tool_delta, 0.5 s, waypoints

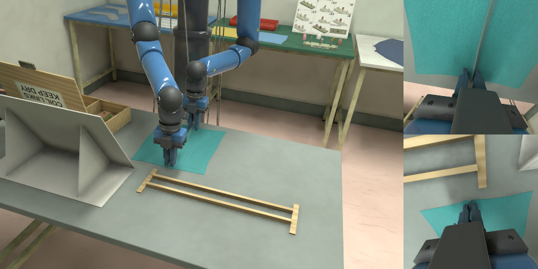R -70 659 925, 0 100 0, -96 0 28, 9. L 2 659 1169, 0 100 0, -96 0 28, 17. Base. Camera 672, 3 51 86, 100 -5 0

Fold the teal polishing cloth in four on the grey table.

R500500502500500500493 L500500501500500500485 B500500500
